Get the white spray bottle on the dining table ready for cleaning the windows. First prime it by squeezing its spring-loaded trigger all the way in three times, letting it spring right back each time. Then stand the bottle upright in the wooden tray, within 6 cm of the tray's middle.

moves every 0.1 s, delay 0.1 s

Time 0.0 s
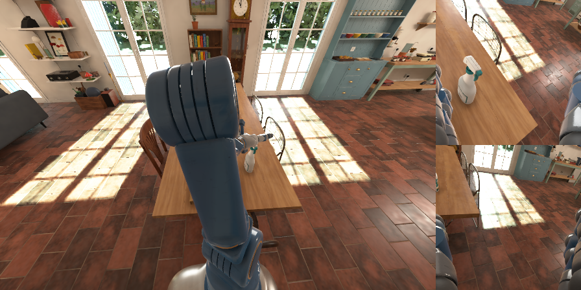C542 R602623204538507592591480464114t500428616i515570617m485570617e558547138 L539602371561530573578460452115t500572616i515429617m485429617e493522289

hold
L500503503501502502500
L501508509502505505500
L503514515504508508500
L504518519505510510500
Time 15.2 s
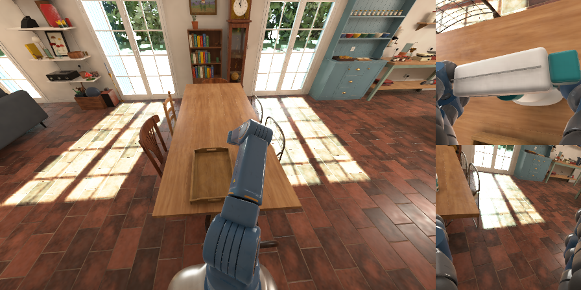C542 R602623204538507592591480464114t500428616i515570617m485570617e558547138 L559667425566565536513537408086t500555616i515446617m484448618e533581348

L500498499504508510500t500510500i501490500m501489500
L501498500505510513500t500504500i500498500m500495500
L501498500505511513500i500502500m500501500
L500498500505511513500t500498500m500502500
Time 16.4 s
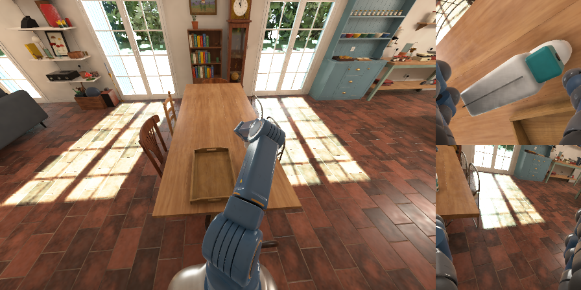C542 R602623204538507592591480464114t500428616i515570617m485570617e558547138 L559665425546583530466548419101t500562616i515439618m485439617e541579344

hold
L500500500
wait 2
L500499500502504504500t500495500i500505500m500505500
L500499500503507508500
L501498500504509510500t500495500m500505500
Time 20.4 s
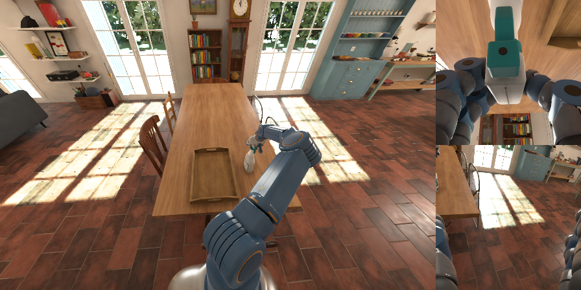C542 R602623204538507592591480464114t500428616i515570617m485570617e558547138 L561661425493587549401500486018t500520615i516480617m485480617e564581328

L500463498m499518490
L499463499
L499469499
L499478499
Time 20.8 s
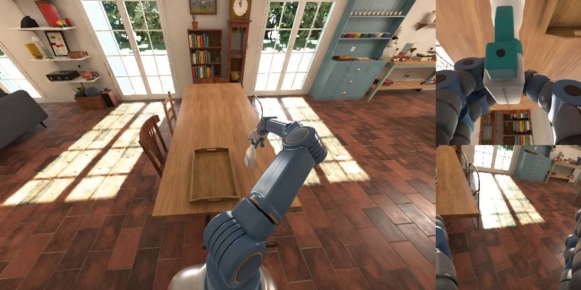C542 R602623204538507592591480464114t500428616i515570617m485570617e558547138 L561648425493587550401500486018t500520615i516480617m485480617e564574326

L500487499
hold
hold
hold
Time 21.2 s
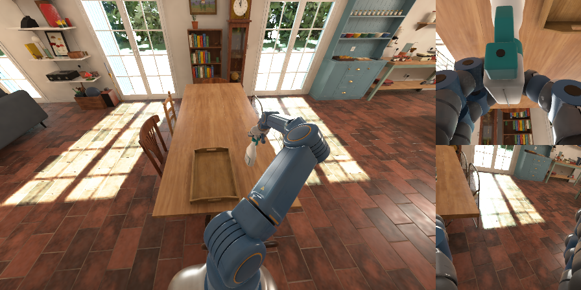C542 R602623204538507592591480464114t500428616i515570617m485570617e558547138 L561642425493587549401500486018t500520615i516480617m485480617e564571325

L486495496
L472494493e488480500
L459493490
L451493489
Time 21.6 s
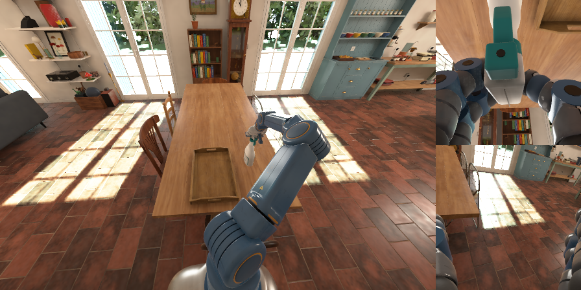C542 R602623204538507592591480464114t500428616i515570617m485570617e558547138 L555642424493587550401500486018t500520615i515480617m485480617e561567325

L450495488
L450496488
L449497488500500499500
L449498488e459477507
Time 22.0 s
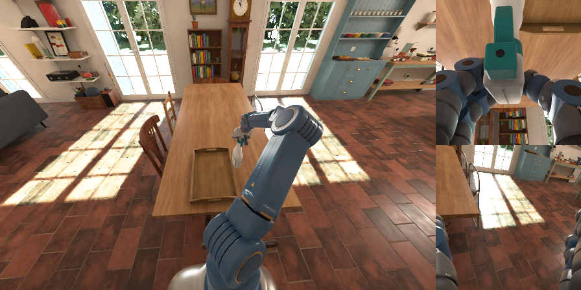C542 R602623204538507592591480464114t500428616i515570617m485570617e558547138 L533641420493587550401500487018t500520615i516480617m485480617e550556326

L449500488e458481506
L449502488e460486506
L450505487e462491507
L453508488500500499500e464495507
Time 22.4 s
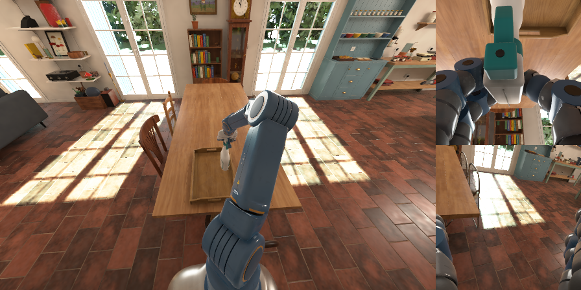C542 R602623204538507592591480464114t500428616i515570617m485570617e558547138 L511642415494587550401501487018t500520615i516480617m485480617e532548329

L462515490e469502510
L472521493e475508512
L484523495e483511511
L493521497e489511510
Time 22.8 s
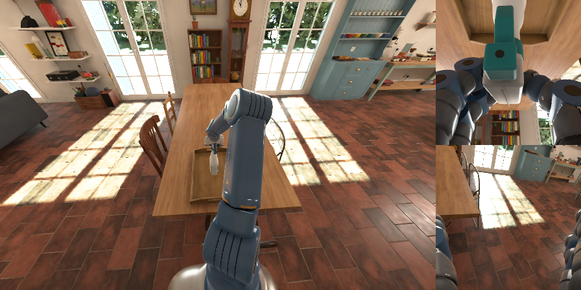C542 R602623204538507592591480464114t500428616i515570617m485570617e559547138 L494650412495587550401502487018t500520615i516480617m485480617e519549334

L498514498e494508507
L500508498e496505505
L500504498e498503503
L500501499e499502502
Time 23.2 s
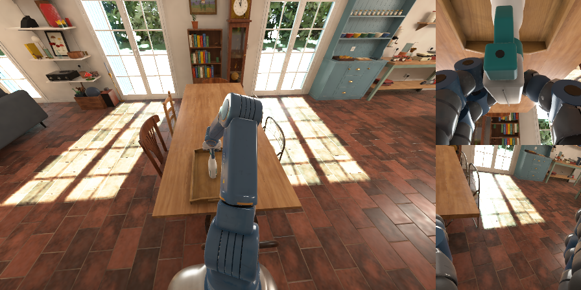C542 R602623204538507592591480464114t500428616i515570617m485570617e558547138 L492658411495587550401502487018t500520615i516480617m485480617e516553337

Le499501500
L500498498
hold
hold
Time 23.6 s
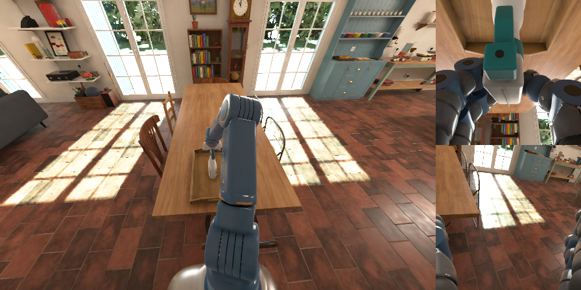C542 R602623204538507592591480464114t500428616i515570617m485570617e558547138 L492659411495587550401502487018t500520615i516480617m485480617e515553338

L500500500t500485491i499514492m499514492
Lt500495498i500505498m500505498
Lt500501500i500499500m500499500
L500499499t500501500i500499500m500499500
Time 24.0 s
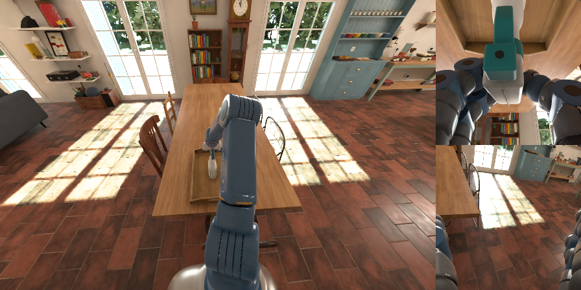C542 R602623204538507592591480464114t500428616i515570617m485570617e558547139 L491659412495587550401502487018t500520615i516479617m485479617e515553338

L500498498t500502500i500498500m500499500
L500495497t500502499i500498499m500498499
L501488493t500505499i500495499m500495499
L502481489t500513500i500489500m500489500
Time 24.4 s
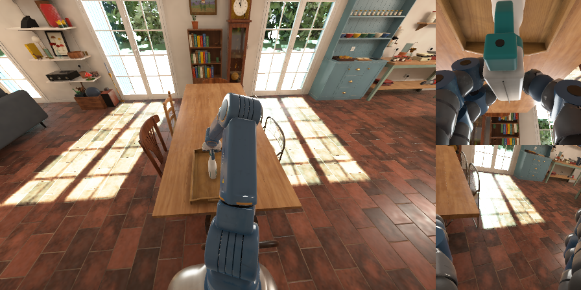C542 R602623204538507592591480464114t500428616i515570617m485570617e558547138 L491658411495587550401502487023t500523615i516477618m485477617e515552337

L502472483t500520500i500485501m500485501
L501465479i500485500m500485500
L502462477t500510500
L502463478500500500500
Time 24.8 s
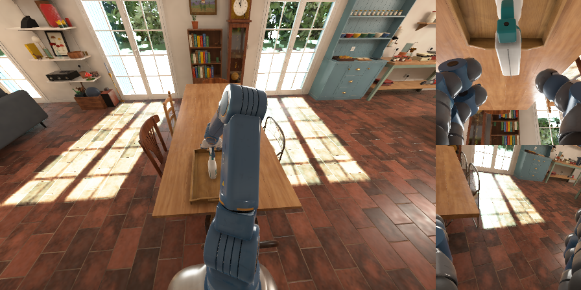C542 R602623204538507592591480464114t500428616i515570617m485570617e558547138 L492646404495586550401502487052t500539616i516465618m485465618e515542328

L501472483
L500482489
L500492496
L500498499
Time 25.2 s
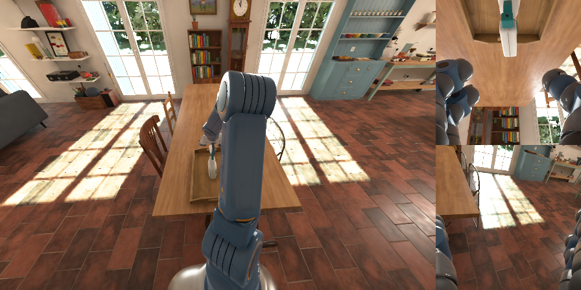C542 R602623204538507592591480464114t500428616i515570617m485570617e558547139 L493633397495586550401502487061t500543616i516459617m485459617e513532317

hold
hold
hold
hold
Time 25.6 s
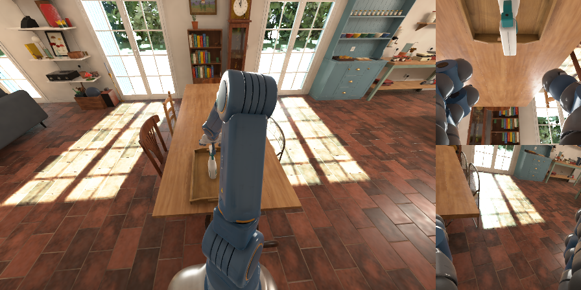C542 R602623204538507592591480464114t500428616i515570617m485570617e558547138 L493632396495586550401502487062t500543616i516459617m485459617e513532316

hold
hold
hold
hold
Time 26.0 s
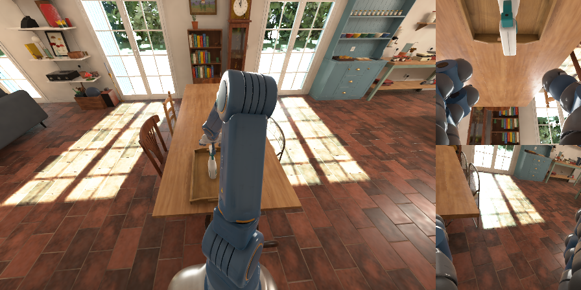C542 R602623204538507592591480464114t500428616i515570617m485570617e558547138 L493632396495586550401502487062t500543616i516459617m485459617e513532316

hold
hold
hold
hold
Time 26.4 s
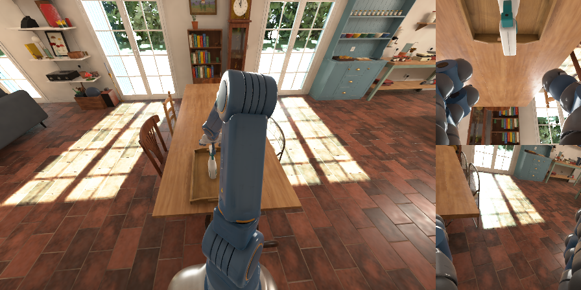C542 R602623204538507592591480464114t500428616i515570617m485570617e558547138 L493632396495586550401502487062t500543616i516459617m485459617e513532316

done
